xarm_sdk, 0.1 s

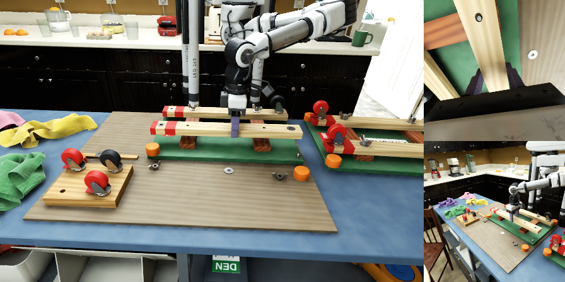R 609 -112 888, -2 0 -100, 97 -25 -2, 48. Base. Camera 1240 -329 1263, -82 19 -54, 22 98 2
arm.set_servo_cartesian([609.1, -111.5, 887.8, -179.1, 0.3, 75.4])
arm.set_gripper_position(367)
base.move(0.0, 0.0, 0.0)

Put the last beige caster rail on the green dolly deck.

arm.set_servo_cartesian([609.1, -111.5, 881.8, -179.1, 0.5, 75.2])
arm.set_gripper_position(290)
base.move(0.0, -0.1, 0.0)
